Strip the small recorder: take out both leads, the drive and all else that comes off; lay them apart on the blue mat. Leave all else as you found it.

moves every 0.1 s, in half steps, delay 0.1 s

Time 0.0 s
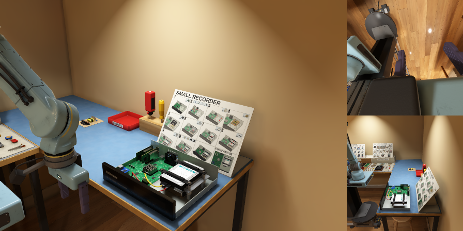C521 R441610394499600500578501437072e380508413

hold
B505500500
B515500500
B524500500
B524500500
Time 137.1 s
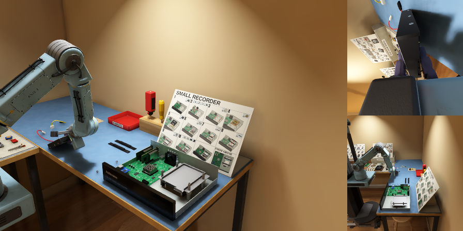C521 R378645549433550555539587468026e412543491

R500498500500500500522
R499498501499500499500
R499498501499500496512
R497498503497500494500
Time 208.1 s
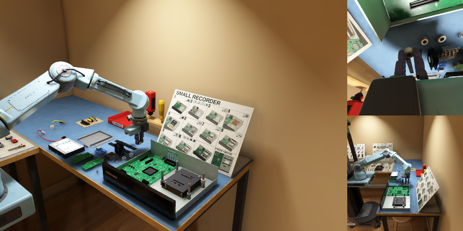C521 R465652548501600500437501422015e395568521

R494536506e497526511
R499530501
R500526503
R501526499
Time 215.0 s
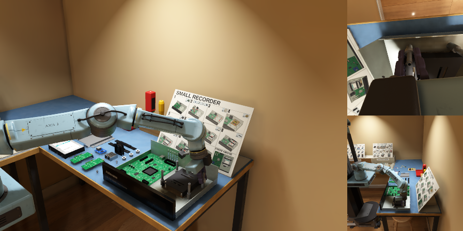C521 R534657482523597487448501415016e443594477

R501476501
R500450500
R500434500
R497436503
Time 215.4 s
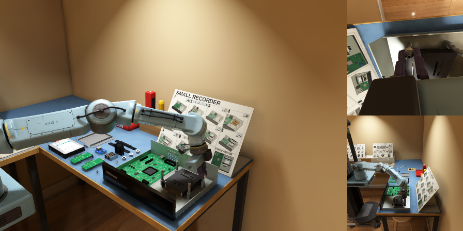C521 R534648483523597487448501415016e443589477

R490438513e487468518
R476442527e478460535
R457458550499502501500
R441476569499504501500
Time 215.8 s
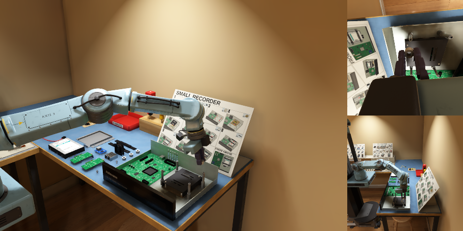C521 R531637487523597487448501415016e440582481

R431492581500506500500
R428498581
R428502581500504500500
R430506583499504501500
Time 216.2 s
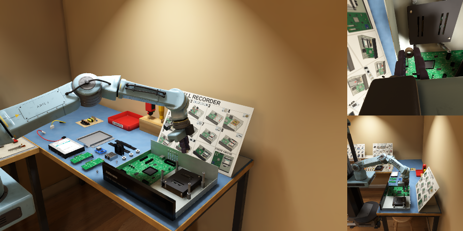C521 R516635504522597487445501416016e427573496

R430508583499504501500
R430506583500504500500
R430504583500504500500e440500553
R430506583501506501500e441506549
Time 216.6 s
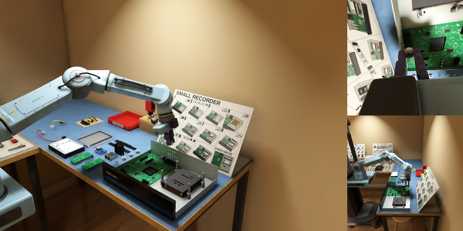C521 R501637521522596485443501418016e414570509

R428508584
R431506581500504500500
R431508581500504500500
R430514583500504500500
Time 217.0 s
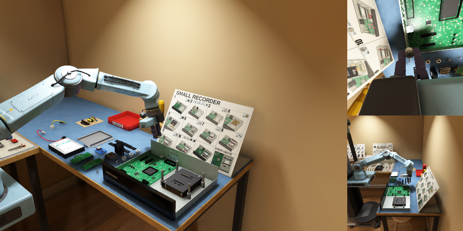C521 R484638542521597485439501421016e399571520

R433522577500504500500
R438530571
R457538550500502500500
R476542529
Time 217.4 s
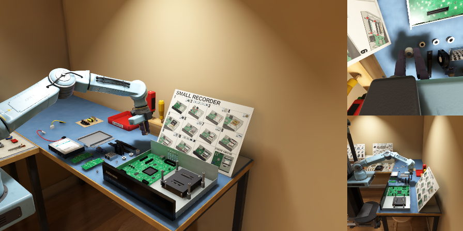C521 R471644556521596484437501422016e391577526

R491536511
R497530503501500501500
R500526500
R501526499
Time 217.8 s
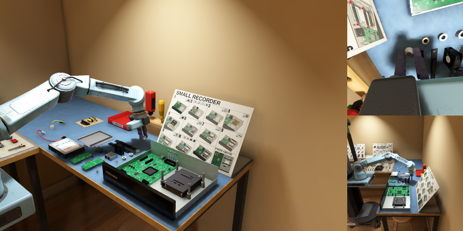C521 R470651557520597485437501422016e391581527

R500526500
R500526500
R500526500
R500526500e498526507
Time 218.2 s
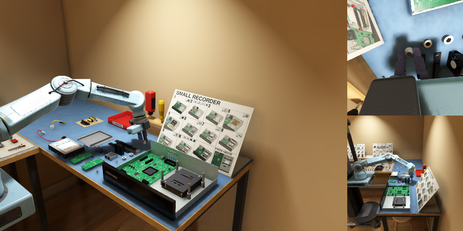C521 R470657557521597485437501422016e391584528

R500526500e500524506
R500526503
R500526500
R500524500
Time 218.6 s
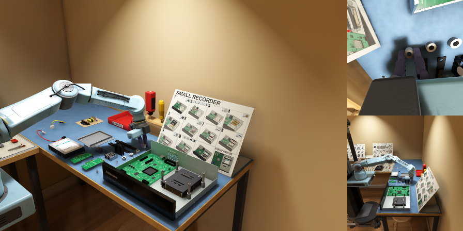C521 R470662558520597485437501422016e391588528

R500512500
hold
hold
R500502500500500500510
hold
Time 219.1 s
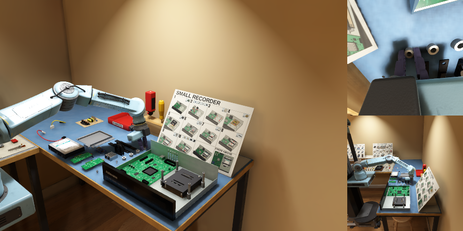C521 R470664558520597485437501422016e392589528

hold
hold
hold
hold
R503484500
